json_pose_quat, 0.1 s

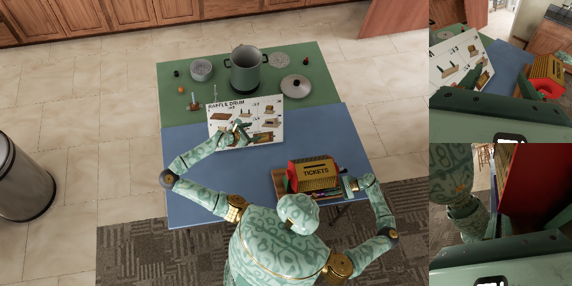R 508 -88 75, -57 72 -40, 76 65 9, 7. L 501 350 323, 81 -41 -42, -46 -89 -1, 76. Base. Camera -304 5 1758, 39 29 -87, 53 -84 -4
{"right": {"position": [0.508, -0.088, 0.075], "rotation": [0.481, -0.326, -0.770, -0.263], "gripper": 0.007}, "left": {"position": [0.501, 0.350, 0.323], "rotation": [0.122, 0.819, -0.203, 0.523], "gripper": 0.076}, "base": [0.000, 0.000, 0.000]}

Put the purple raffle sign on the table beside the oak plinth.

{"right": {"position": [0.511, -0.090, 0.074], "rotation": [0.480, -0.329, -0.771, -0.259], "gripper": 0.000}, "left": {"position": [0.501, 0.350, 0.324]}}
